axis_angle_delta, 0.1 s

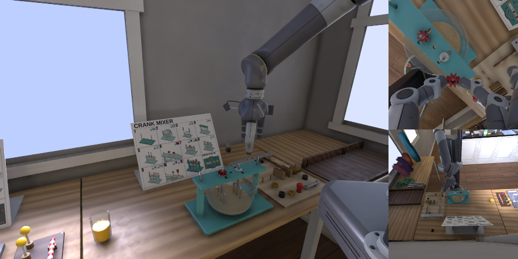R 393 305 1044, -1 0 -100, 98 -22 0, 22, tips 0 -24 176, 30 106 171, 0 21 178, -30 114 166. Base. Camera -318 446 1342, 94 8 -32, 9 -100 1

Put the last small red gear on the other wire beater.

position: -1.5 2.6 -1.3; rotation: 0.87 0.45 0.21 0.4; gripper: 0.7; thumb: 0.0 0.3 -0.1; index: 0.0 0.0 0.0; middle: 0.0 -0.6 -0.2; ring: 0.0 0.0 0.0
base: 0.0 0.0 0.0
